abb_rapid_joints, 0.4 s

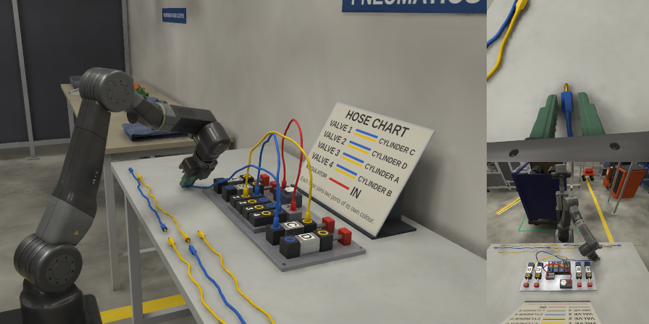R joints -26 33 71 41 76 85, 502 315 19, -22 59 -77, 94 34 0, 24. Torso joints 282. Base. Camera 69 -1106 551, 39 87 -30, 92 -40 2
MoveAbsJ [-25.8,33.0,71.0,40.5,75.5,85.3], vmax, fine, tool0;
g_MoveTo 24.4;
Set_torso [281.6];
Set_base [0.0,0.0,0.0];

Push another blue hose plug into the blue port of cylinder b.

MoveAbsJ [-26.0,32.9,71.0,40.1,75.2,85.4], vmax, fine, tool0;
g_MoveTo 0.4;
Set_base [0.1,0.0,0.0];
